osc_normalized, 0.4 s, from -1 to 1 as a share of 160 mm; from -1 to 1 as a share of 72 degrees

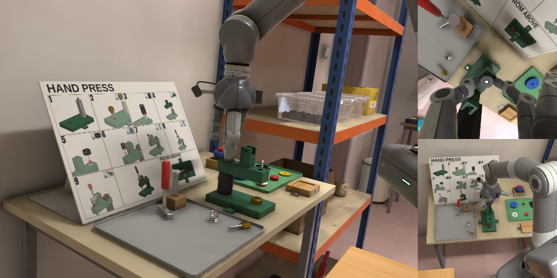R 513 -80 129, 0 0 -100, 10 -99 0, 28, tips 0 -28 176, 30 121 160, 0 24 178, -30 124 157. Camera 508 816 343, 6 -98 -21, -99 -8 9

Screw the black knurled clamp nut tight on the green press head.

[-0.004, -0.001, 0.000, 0.000, 0.001, -0.620, 0.85, 0.000, 0.066, -0.024, 0.000, -0.076, 0.058, 0.000, -0.093, -0.037, 0.000, -0.063, 0.049]
